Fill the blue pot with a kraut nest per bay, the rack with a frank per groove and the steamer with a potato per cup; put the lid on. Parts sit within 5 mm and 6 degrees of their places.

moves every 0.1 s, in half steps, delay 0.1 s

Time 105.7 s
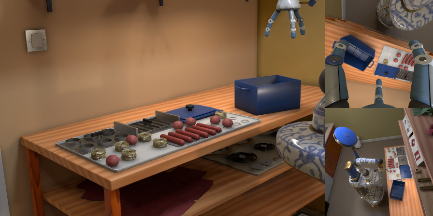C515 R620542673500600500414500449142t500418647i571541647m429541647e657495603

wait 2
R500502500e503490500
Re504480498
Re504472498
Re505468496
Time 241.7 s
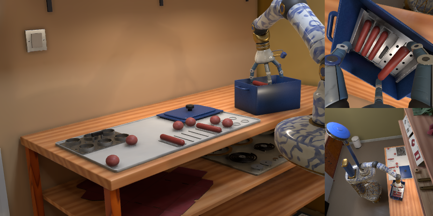C515 R613599730517598509411519458136t500425647i566538646m434538646e617519648

R500548497
R501528498t500496500i492499503m508500503
R502512501t500492499i497502503m504503503
R502502501i498503502m503503502
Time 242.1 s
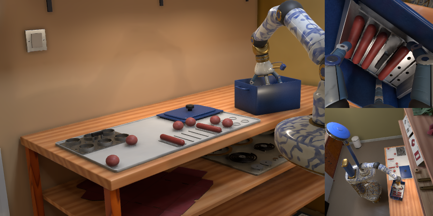C515 R613613730517598508412519457138t500423647i566538647m433539647e615523650

Ri499502501m502502501
Ri499501501m501501501
Ri500501500m500501500
Ri501501500m499501500
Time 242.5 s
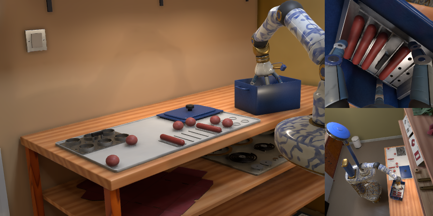C515 R613613730517598508412519457142t500416646i568541648m432542648e616523650

R500496500i502501500
R500480500i502500499m498501499
R500458500i503499499m497500499
R500430500i502499498
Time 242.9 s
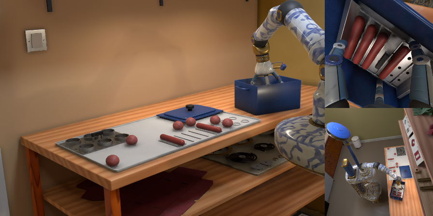C515 R613612730517598508412519457142t500416646i570543648m431542648e616522650

R500408500m498499499
R496400495i501500499
R486404485t500498499i503501498m497500498
R463430462500498500500t500496498i504502498m495502497
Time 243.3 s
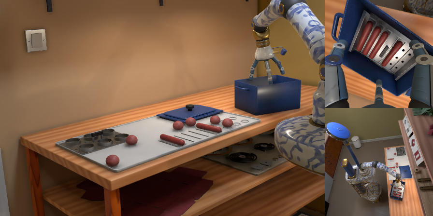C515 R613593729517598508412519457142t500416646i571541646m429542646e617516646

R442460440498496499500i504502498
R434486427498494499500
R431502425499494502500
R429508423499494502500
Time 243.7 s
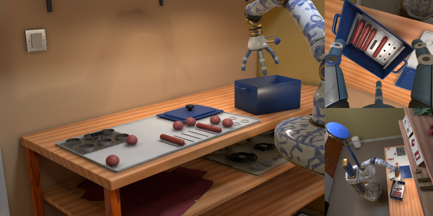C515 R601583717517598509413520454142t500413644i575543644m424543644e613506636

R429508423497494500500
R427508422497494500500
R429506423499494502500
R429506423499494502500
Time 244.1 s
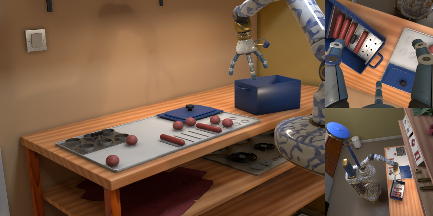C515 R586585701516598509415519450142t500412644i576543644m424544644e609499625

R429508423497494500500
R431510425497494500500
R429512423500494500500
R429516423500494500500
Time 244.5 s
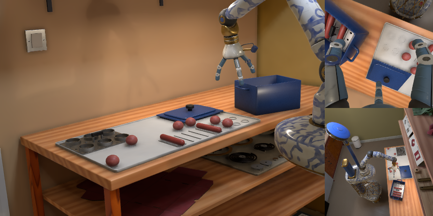C515 R570587683516598510418518446142t500412644i576543644m424544644e605496617

R431520425499494502500
R432524426499494502500
R432526426499494502500
R431528425497494500500
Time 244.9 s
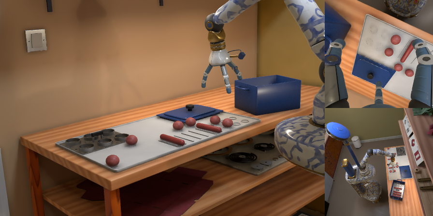C515 R554591667515598511420518443142t500412644i576543644m424544644e600495611

R431530427499494502500
R431530427499494502500
R432530426500494500500
R432532426500494500500
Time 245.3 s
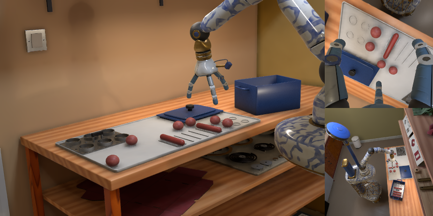C515 R539597650514598511423518439142t500412644i576543644m424544644e592498608

R433530429499494502500
R432530426499494502500e455528473
R434530427499494502500e455530471
R434530430499494502500
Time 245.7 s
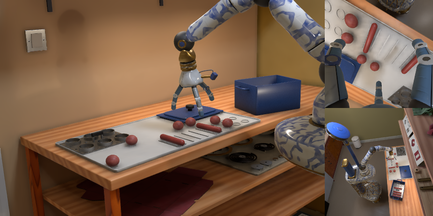C515 R524604634514598511426518436142t500412644i576543644m424544644e582504603

R442528437500496503500
R457520453502496501500
R471512468
R486506485499498502500
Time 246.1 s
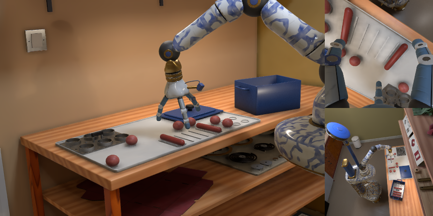C515 R511610620513598512428518433142t500412644i576543644m424544644e573511598

hold
hold
hold
R502514501
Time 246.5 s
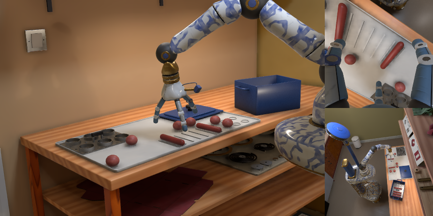C515 R509611618513598512429517432142t500412644i576543644m424544644e572512597

R502530501
R502544501
R501552498t500507503i497499502m503499502
R501542498t500509503i492496503m508496503
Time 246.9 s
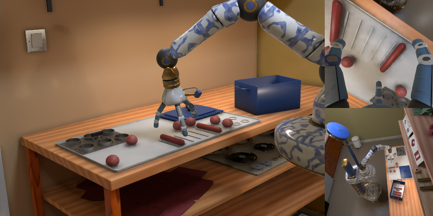C515 R509617619513598512428517432142t500412644i576543644m424544644e570514598

R501528498t500507502i490494503m510494503
R500512500t500502500i496498501m504498501
R500504500t500504500i497498500m503498500
Rt500496499i496498501m504498501
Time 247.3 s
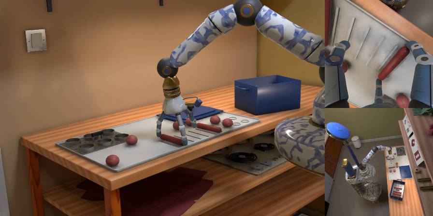C515 R509624618513598512428517432142t500421647i568539647m432539646e568517598

Rt500500501i491495503m509495503
Rt500503502i486493504m513493504
Ri487493504m513493504
hold
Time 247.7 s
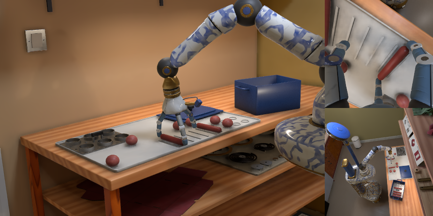C515 R509624618512599512428517432138t500421647i567537647m433536647e568517598

R502496501
R503478502
R509458511500502500500i487497503
R529446532500504500500
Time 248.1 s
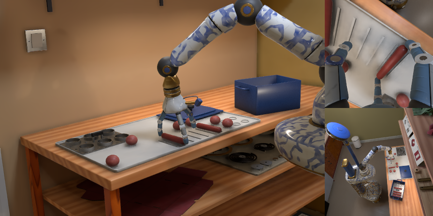C515 R510622619513598512428517432133t500425648i567534648m434533648e569516598

R549446556500504500500
R563454571503506500500
R568462577503506500500
R570466578500506500500
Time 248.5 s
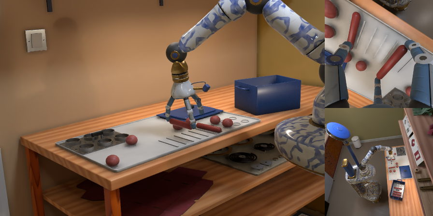C515 R519611629512598512426517435133t500425648i566534648m434533648e578507602

R571466579500508500500
R570466578501508498500
R570466578503506500500
R570468578503506500500
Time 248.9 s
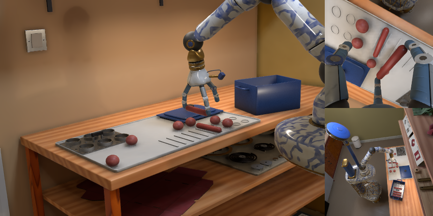C515 R533605645513598512423517438133t500425648i566534648m434533648e588500607

R570468581501508498500
R570468581501508498500
R570468578503506500500
R571468577502506501500
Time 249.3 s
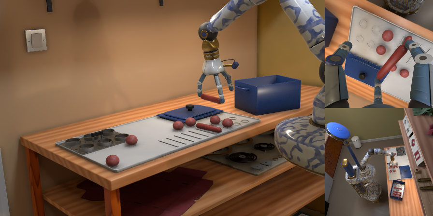C515 R549598662513598512420518443133t500425648i566534648m434533648e597497611

R570470578502508501500
R570476581503508500500
R572482582503506500500
R572488582503506500500
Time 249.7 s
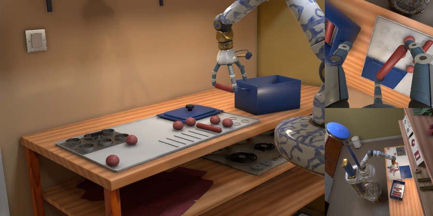C515 R566591682514598513417518448133t500425648i566534648m434533648e604496616

R575492582503508500500
R573496580503508500500
R573498580502506501500
R572498582502506501500
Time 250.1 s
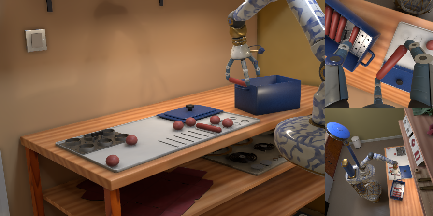C515 R581589698514598513414519452133t500425648i566534648m434533648e609499624

R572498582503506500500e513528544
R571500579503508500500e513532544
R564500572504506501500
R548500553503504500500
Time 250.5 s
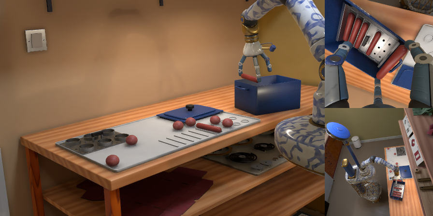C515 R599588718514598513412519457133t500425648i566534648m434533648e613506635

R530498533503504500500
R513498516
hold
hold
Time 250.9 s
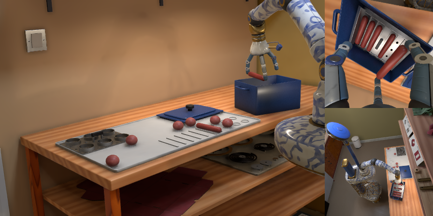C515 R606588726515598514410519460133t500425648i566534648m434533648e615510641

hold
hold
R498516499496500499500
R495536497492500497500
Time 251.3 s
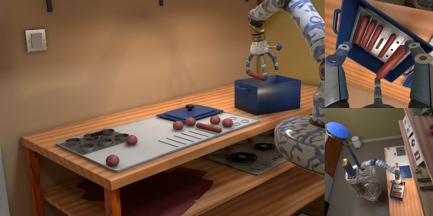C515 R606588726515598514411519460133t500425648i566534648m434533648e615510640

R492562497492500497500
R493580495492500497500
R498582496
R500572497
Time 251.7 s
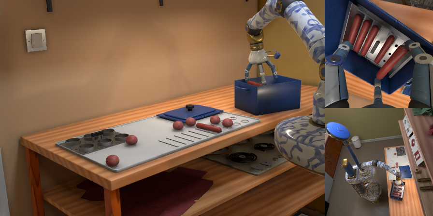C515 R605601726517598509411519459133t500425648i566534648m434533648e613516645

R501548498
R500530500i488497503m512497503
R503514502t500498499i493500502m508499502
R506504502t500494498i501504500m500504500
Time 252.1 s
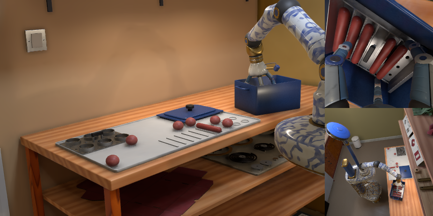C515 R605613726517598508411519459133t500425648i566533648m433533648e612521648

Rt500492498i506507498m495507498
Rt500494498i506507498m494507498
Ri505506498m495507498
hold
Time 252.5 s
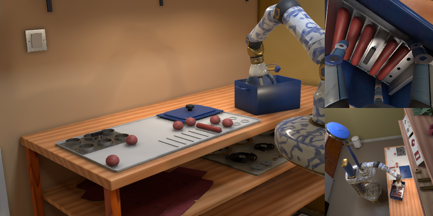C515 R606614726517598508411519459142t500418646i570538647m431538647e613521648

R500496500i500501500m499502500
R500480500m501499500
R500458500i499499500
R500432500
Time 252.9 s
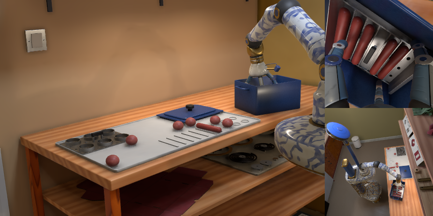C515 R606612726517598508411519459142t500416646i573542646m427543646e613520648

R498414499t500505501i496497501m503498501
R488406486t500511501i492495501m507496501
R475414470497496500500t500513501i490494501m512493501
R456446447496492502500t500511500i490494500m511494500
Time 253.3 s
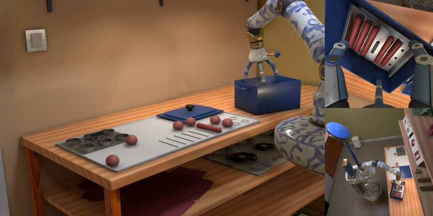C515 R605597725517598508411519459142t500419646i570540646m429541646e614514643

R442482430495492504500t500507500i491495500m509494500
R434498420495490504500t500505500i491495500m509494500
R434504420495490504500t500504500i491495500m510494500
R434506420495490504500t500505500i491495500m510495500
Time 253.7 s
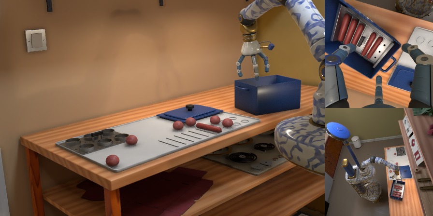C515 R594588713515599507413516453117t500433647i557533647m443533647e612504633

R433506421495488504500t500507500i491495500m510495500
R433506419494488505500t500508500i491495500m510494500
R436508421494490505500t500509500i491495500m510494500
R435512422497490505500t500508500i490494500m510494500
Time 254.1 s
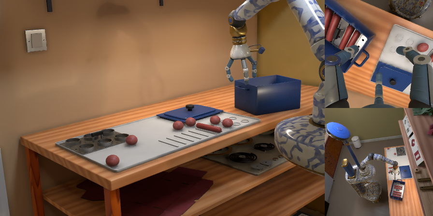C515 R578589692511599505418512444091t500442647i545526647m456525647e609498624

R433518421497490505500t500508500i490494500m510494500
R436526421495490504500t500508500i491495500m505497500
R438532425497490505500t500511500m504497500
R438538428497490505500t500512500e475502480
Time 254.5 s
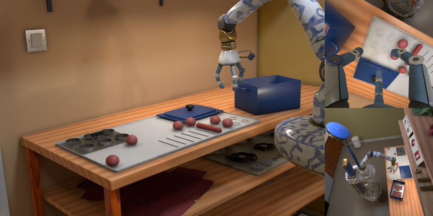C515 R563593675507600503422508438067t500452647i534520647m467519647e606496618

R440544429497490505500t500502500i496497499m504498499
R441548427497490505500t500504499i492495498m508496498
R443548428497492505500t500501500i499500500m501500500
R445546432497492505500t500506499i497499499m503498499
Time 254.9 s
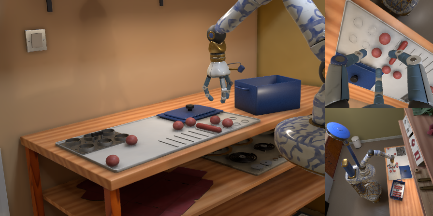C515 R549603659504600502427504432054t500460647i528516646m472516646e600497614

R448544439497492505500t500503500i504502501m497502501
R462534454498492503500
R476520468m497502501
R489510485500498503500
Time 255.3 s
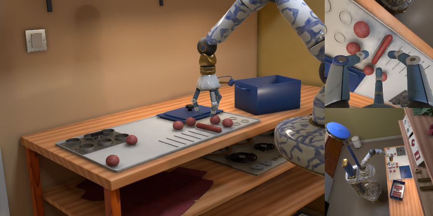C515 R538612646501600500431501428052t500465646i529517647m471517646e593500613

hold
hold
hold
R500512500
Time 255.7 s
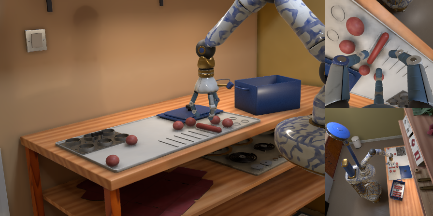C515 R537614644500600500431500427054t500465646i530517647m470517647e592501613

R500530500
R499544502500498500500
R499552502t500502500i497498500m503498500
R500544500t500505500i495497500m505497500
